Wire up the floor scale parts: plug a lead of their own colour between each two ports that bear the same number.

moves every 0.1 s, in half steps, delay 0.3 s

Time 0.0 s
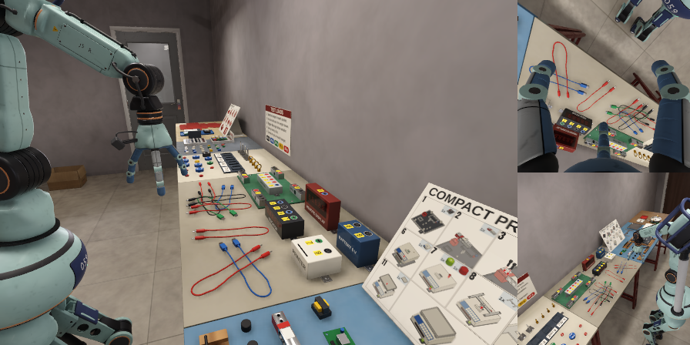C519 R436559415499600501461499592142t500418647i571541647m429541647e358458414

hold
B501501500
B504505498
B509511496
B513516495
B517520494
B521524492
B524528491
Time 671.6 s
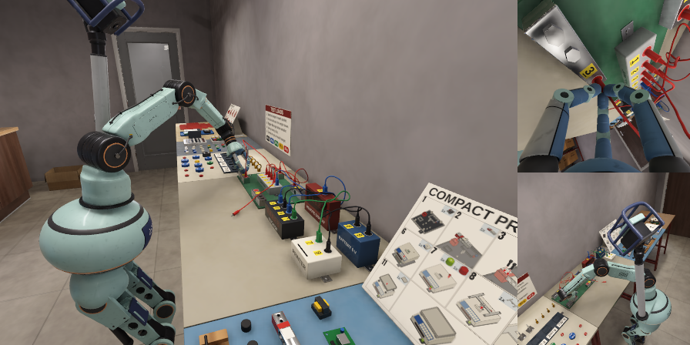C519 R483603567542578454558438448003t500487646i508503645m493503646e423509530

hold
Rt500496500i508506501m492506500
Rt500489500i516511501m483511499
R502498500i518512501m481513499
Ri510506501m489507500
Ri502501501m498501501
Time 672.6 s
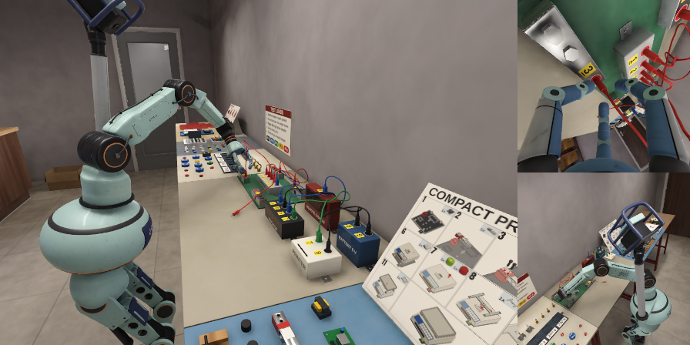C519 R483603567542578454558438448035t500476646i523513647m477513646e423509530

R498498502i499500500
R498496502
R496490504
R494484504
R492468497500496502500
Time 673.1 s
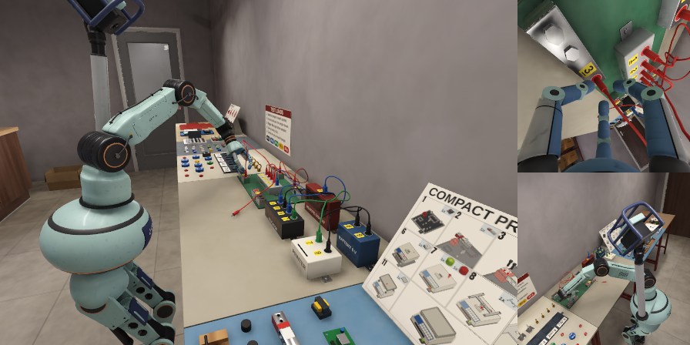C519 R483602567542578454558438448032t500476646i521512646m479512646e422509530

R491454485497492508500
R497456464489484519500
R502468446478476530500
R506478440475472536500
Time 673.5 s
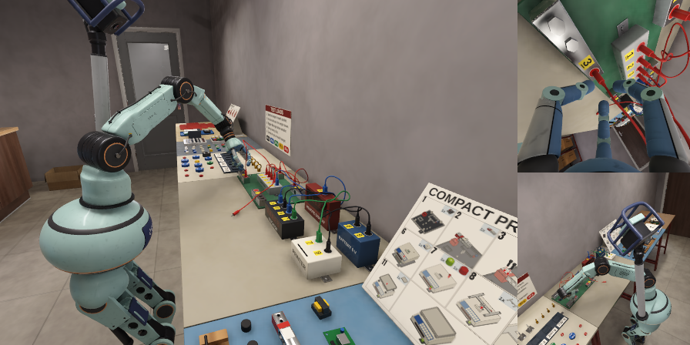C519 R481596566542579455562439450032t500476646i521512646m479512646e421503527

R508486440477472540500
R508492440479472541500
R508496440481472543500
R510498443483472543500
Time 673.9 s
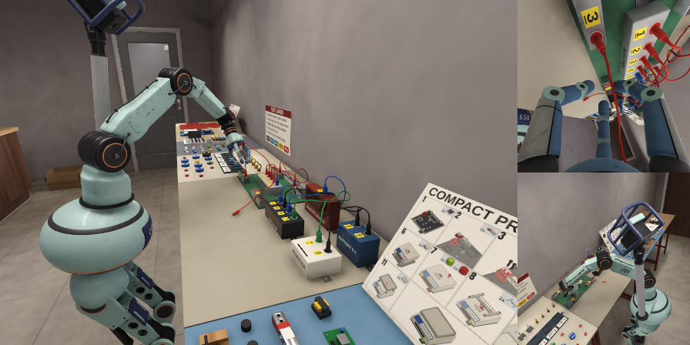C519 R482590554530580449584452474032t500476646i521512646m479512646e424497521

R510500441485472545500
R510502441487474545500
R510504441491474545500
R510506443495474546500
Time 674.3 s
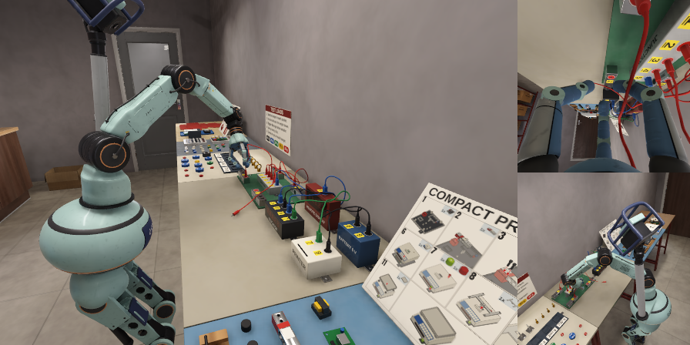C519 R484590539513581443599485502032t500476646i521512646m479512646e428496516

R510506443497474546500
R510508441499474548500
R510510439501474548500
R511514437505476548500
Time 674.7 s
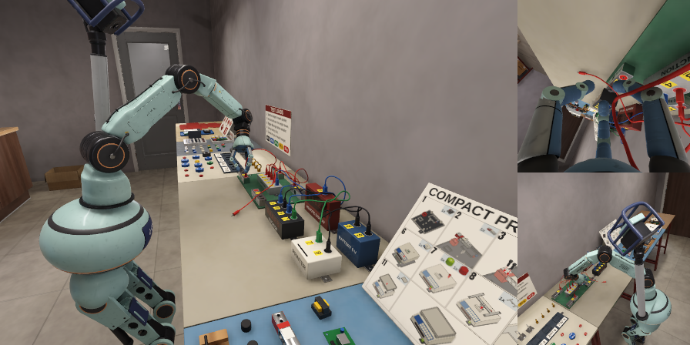C519 R485591528498581442597516519032t500476646i521512646m479512646e434496510

R511516433509476549500
R511520431511478547500
R511526429513480547500
R510538422515484547500
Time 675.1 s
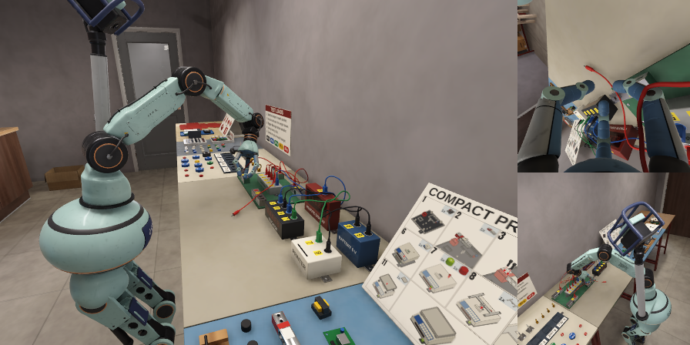C519 R487593514480579443579548538032t500476646i521512646m479512646e441499504

R508550420515488545500
R502550442510494531500
R498542468501500514500
R497524486
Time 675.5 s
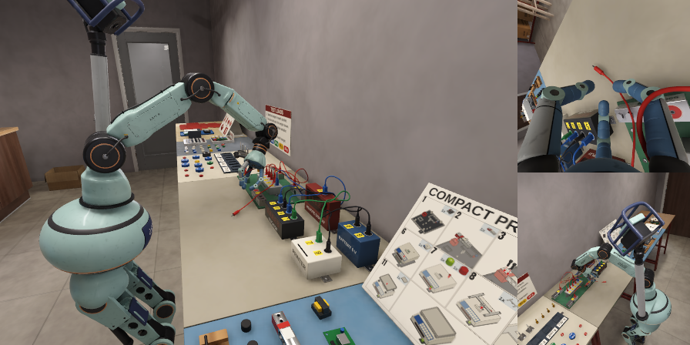C519 R489601497459575448553566553032t500476646i521512646m479512646e451506496

R499508492500500500500
hold
hold
R498500498i500498500
